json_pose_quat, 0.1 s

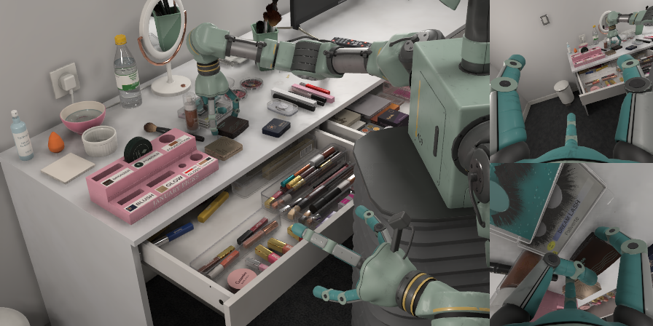R 511 -575 15, -5 4 -100, -80 59 7, 70, tips 0 28 102, 45 22 147, -45 22 147. L 344 267 259, 61 -79 -7, -76 -61 22, 142, tips 0 82 147, 71 -41 147, -71 -41 147. Base. Camera 482 1070 953, -2 -83 -55, -100 7 -6
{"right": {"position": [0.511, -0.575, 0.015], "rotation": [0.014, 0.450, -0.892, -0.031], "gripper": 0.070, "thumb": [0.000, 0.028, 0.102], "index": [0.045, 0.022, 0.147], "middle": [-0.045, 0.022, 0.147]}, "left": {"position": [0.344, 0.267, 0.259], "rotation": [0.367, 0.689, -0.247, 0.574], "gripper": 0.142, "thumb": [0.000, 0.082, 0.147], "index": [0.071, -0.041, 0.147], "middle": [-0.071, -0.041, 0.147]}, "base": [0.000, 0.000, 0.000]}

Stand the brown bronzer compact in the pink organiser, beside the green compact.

{"right": {"position": [0.511, -0.574, 0.015], "gripper": 0.055, "index": [0.032, 0.020, 0.146], "middle": [-0.032, 0.020, 0.146]}, "left": {"rotation": [0.366, 0.689, -0.248, 0.574]}}
